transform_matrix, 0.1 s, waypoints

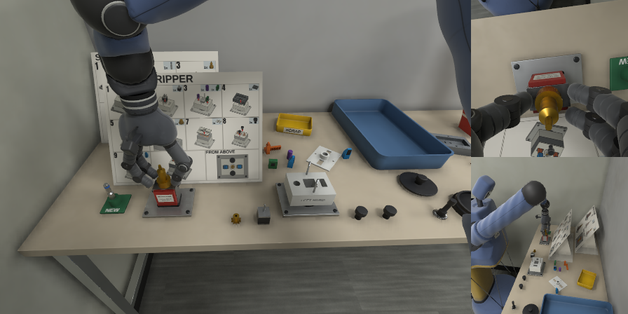R 524 118 97, 0 0 -100, 26 97 0, 39, tips 0 -31 177, 15 30 178, -15 30 178. Camera 140 -12 461, 77 -8 -64, -11 -99 0
matrix: -0.966 0.259 -0.001 0.524 0.259 0.966 0.002 0.118 0.001 0.002 -1.000 0.097; gripper: 0.039; thumb: 0.000 -0.031 0.177; index: 0.015 0.030 0.178; middle: -0.015 0.030 0.178

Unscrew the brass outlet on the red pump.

matrix: -0.954 0.301 -0.002 0.524 0.301 0.954 0.003 0.118 0.003 0.003 -1.000 0.097; gripper: 0.031; thumb: 0.000 -0.024 0.177; index: 0.015 0.023 0.178; middle: -0.015 0.024 0.178
